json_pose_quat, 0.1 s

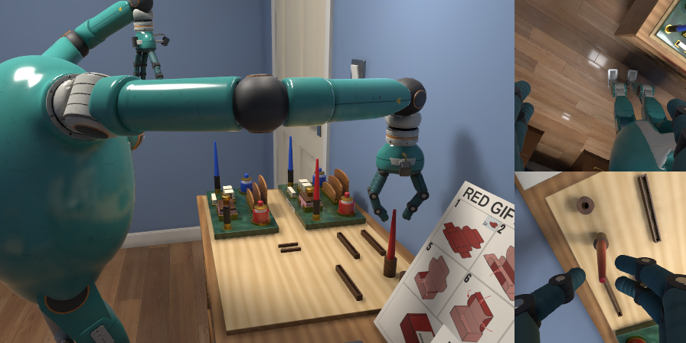R 471 -596 158, 1 1 -100, -68 74 0, 28, tips 0 -23 146, 12 22 147, -12 22 147. L 358 253 384, 0 -1 -100, 0 -100 1, 126, tips 0 75 145, 12 -74 147, -12 -74 147. Base. Camera -242 -1034 507, 60 74 -31, 77 -63 -3
{"right": {"position": [0.471, -0.596, 0.158], "rotation": [0.004, -0.363, 0.932, 0.004], "gripper": 0.028, "thumb": [0.000, -0.023, 0.146], "index": [0.012, 0.022, 0.147], "middle": [-0.012, 0.022, 0.147]}, "left": {"position": [0.358, 0.253, 0.384], "rotation": [0.004, 1.000, 0.000, -0.001], "gripper": 0.126, "thumb": [0.000, 0.075, 0.145], "index": [0.012, -0.074, 0.147], "middle": [-0.012, -0.074, 0.147]}, "base": [0.000, 0.000, 0.000]}

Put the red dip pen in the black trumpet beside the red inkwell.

{"right": {"position": [0.471, -0.598, 0.128], "rotation": [0.003, -0.363, 0.932, 0.001], "gripper": 0.029, "index": [0.012, 0.023, 0.147]}, "left": {"position": [0.358, 0.254, 0.383], "rotation": [0.004, 1.000, 0.000, -0.002]}}
